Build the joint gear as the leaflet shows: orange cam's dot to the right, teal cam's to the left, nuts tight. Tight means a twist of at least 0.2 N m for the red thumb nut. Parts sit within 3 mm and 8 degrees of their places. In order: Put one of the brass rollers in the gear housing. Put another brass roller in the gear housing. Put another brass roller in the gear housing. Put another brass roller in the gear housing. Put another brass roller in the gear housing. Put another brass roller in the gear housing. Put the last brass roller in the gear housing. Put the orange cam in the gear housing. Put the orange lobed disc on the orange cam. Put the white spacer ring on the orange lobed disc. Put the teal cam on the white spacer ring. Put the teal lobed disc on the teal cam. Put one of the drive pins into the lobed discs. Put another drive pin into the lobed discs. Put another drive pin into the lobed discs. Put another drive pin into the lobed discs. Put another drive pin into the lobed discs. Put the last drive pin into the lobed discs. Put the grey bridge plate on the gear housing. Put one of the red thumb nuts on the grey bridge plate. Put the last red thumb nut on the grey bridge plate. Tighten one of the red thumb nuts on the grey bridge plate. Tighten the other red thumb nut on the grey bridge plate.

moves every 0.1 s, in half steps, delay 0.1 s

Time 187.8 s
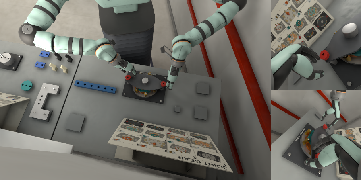C570 R483711352500600500592500462028t515520605i520561605m506561605e390650367 L535711338500600500521500598028t509480604i520440605m506439605e598649404

R485498452m499499500 L446498502
R473498439 L430498512
R463498460m498494499 L444498527i502508499
R477496484i499496500m500498500 L466496519m501506499
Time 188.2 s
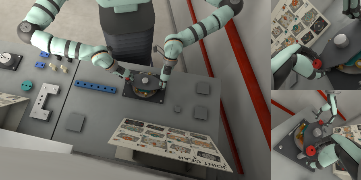C570 R480711342500600500593500462032t513518605i520564606m505561605e389649368 L525711339500600500521500598034t512482605i520438606m505433606e593651399

R530494491i500496500 L485496474i500501500m500508499
R562496497i500498500 L505498444m500503499
R534500518 L530500473
R498500534i500501500 L540498512m500499500
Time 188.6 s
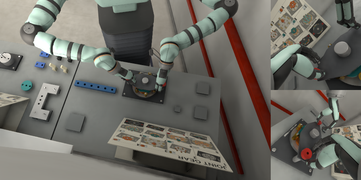C570 R485711341500600500593500462030t512517605i520560606m505560605e393649366 L523711334500600500521500598030t513482605i520440605m506441605e590652396

R489496530 L523496519
hold
L500496503
hold
